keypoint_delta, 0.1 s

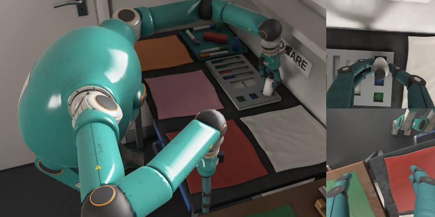R 100 752 505, -1 100 0, -6 0 100, 126, tips 0 -75 146, 12 74 147, -12 74 147. L 400 749 956, 24 97 8, 30 0 -95, 28, tips 0 23 146, 12 -21 147, -12 -23 147. Base. Camera 1622, -1 68 73, 100 1 0

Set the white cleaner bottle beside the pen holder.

R500500500 L500501500501499496499499505t500502500i500498500m500498500 B500500500
